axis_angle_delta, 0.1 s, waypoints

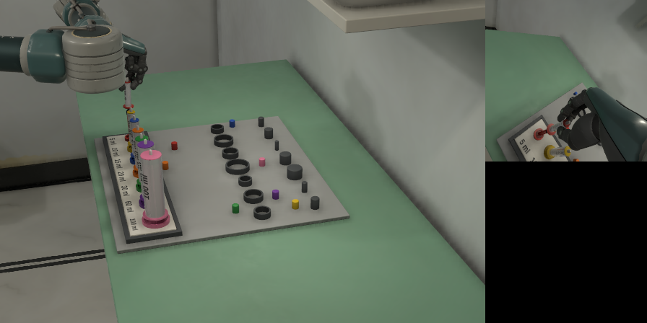R 396 134 154, 1 0 -100, 80 60 1, 6, tips 15 35 124, 24 54 125, 6 56 125, -10 43 56, -22 42 51. Camera 590 -1510 805, 3 89 -46, 100 -4 -2

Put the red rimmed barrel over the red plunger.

position: -0.2 0.0 -3.2; rotation: 0.78 -0.54 -0.32 0.4; gripper: 0.0; thumb: 0.1 1.1 -0.4; index: -0.2 -0.5 -0.2; middle: 0.0 -0.6 -0.3; ring: 0.0 -0.1 0.0; little: 0.0 0.0 0.0
